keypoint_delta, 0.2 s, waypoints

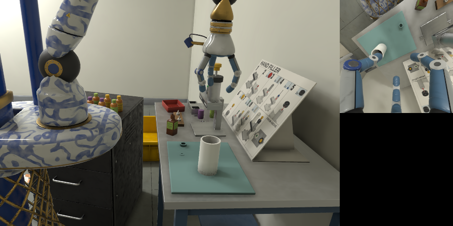R 139 193 765, 0 100 2, 82 -1 57, 71, tips 0 -44 147, 38 22 147, -38 22 147. Base. Camera 1234, 2 35 94, 100 -5 0

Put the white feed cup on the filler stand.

R495540453496500495504501500t500500500i499500500m500500500 B500500500
